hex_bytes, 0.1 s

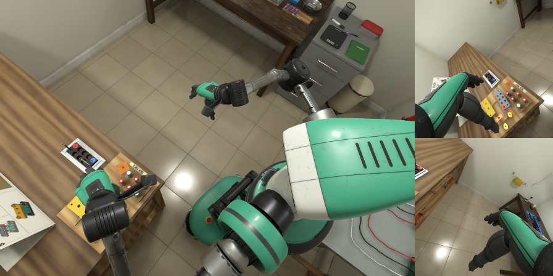R 79 686 427, 0 100 0, -66 0 75, 96, tips 15 -12 123, 21 106 124, 4 106 125, -13 107 122, -28 104 102. L -178 623 102, 0 100 0, 66 0 -75, 96, tips 15 12 123, 21 -106 124, 4 -106 125, -13 -107 122, -28 -104 102. Base. Camera 1798, 13 91 39, 99 -14 0

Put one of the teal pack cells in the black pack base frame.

7FD7FC7FD8008008000008008008008008008008008008008008008008008008008008008008008008000008008008008008008008008008008008008008008008008317B483F
